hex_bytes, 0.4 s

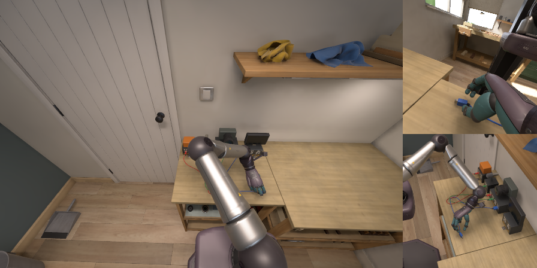R 340 754 344, 42 90 -15, 1 -17 -99, 26, tips 15 26 124, 24 67 125, 6 67 125, -10 40 66, -22 39 59. Base. Camera 801, 0 69 73, 100 0 0

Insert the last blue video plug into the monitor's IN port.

7B580D8CC7F47E2814BBC800800800800800800800800800800800800800800800800800800
